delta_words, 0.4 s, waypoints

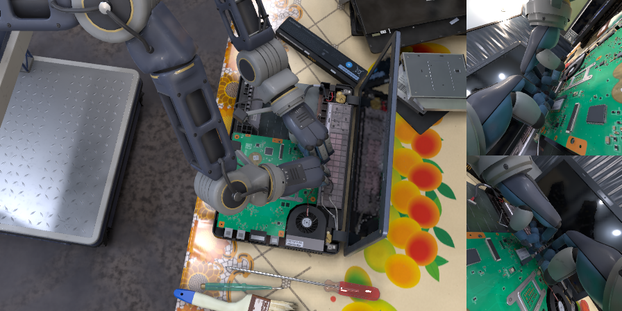R 128 904 283, 39 91 11, 88 -41 24, 0, tips 17 37 67, 14 40 105, 5 37 62, -8 34 56. L 132 908 305, 34 80 -50, -44 60 67, 0, tips 18 -37 67, 15 -36 103, 5 -37 62, -9 -34 56. Camera 936, -2 94 34, 100 2 0

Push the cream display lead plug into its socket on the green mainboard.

R right 4 down 3 away 4t500500500i500500500m500500500r500500500 L down 3 away 1 tipaway 0t500500500i501507497m500500500r500500500
